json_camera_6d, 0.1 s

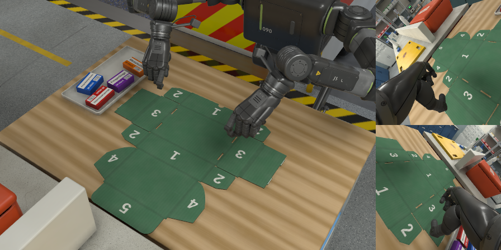R -77 -132 1346, 1 72 70, -19 68 -71, 31, tips 16 13 112, 16 74 108, 6 44 74, -10 40 67, -21 39 60. L 148 20 1129, -2 71 70, 85 -35 39, 32, tips 16 -14 111, 16 -78 109, 6 -44 75, -10 -40 66, -22 -39 59. Base. Camera 953, 0 -71 -71
{"right": {"position": [-0.077, -0.132, 1.346], "rotation": [0.983, 0.123, -0.139, -0.185, 0.685, -0.705], "gripper": 0.031, "thumb": [0.016, 0.013, 0.112], "index": [0.016, 0.074, 0.108], "middle": [0.006, 0.044, 0.074], "ring": [-0.010, 0.040, 0.067], "little": [-0.021, 0.039, 0.060]}, "left": {"position": [0.148, 0.020, 1.129], "rotation": [-0.523, -0.607, 0.598, 0.852, -0.354, 0.386], "gripper": 0.032, "thumb": [0.016, -0.014, 0.111], "index": [0.016, -0.078, 0.109], "middle": [0.006, -0.044, 0.075], "ring": [-0.010, -0.040, 0.066], "little": [-0.022, -0.039, 0.059]}, "base": [0.000, 0.000, 0.000]}

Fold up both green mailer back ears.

{"right": {"position": [-0.108, -0.095, 1.333], "rotation": [1.000, 0.005, -0.026, -0.022, 0.677, -0.736], "gripper": 0.024, "thumb": [0.016, 0.020, 0.109], "index": [0.017, 0.071, 0.107], "middle": [0.006, 0.044, 0.074], "ring": [-0.010, 0.040, 0.066], "little": [-0.021, 0.039, 0.060]}, "left": {"position": [0.136, 0.055, 1.135], "rotation": [-0.377, -0.660, 0.650, 0.926, -0.241, 0.292], "gripper": 0.026, "thumb": [0.017, -0.018, 0.107], "index": [0.016, -0.074, 0.108], "middle": [0.006, -0.044, 0.074], "ring": [-0.010, -0.040, 0.066], "little": [-0.021, -0.039, 0.059]}, "base": [0.000, 0.000, 0.000]}
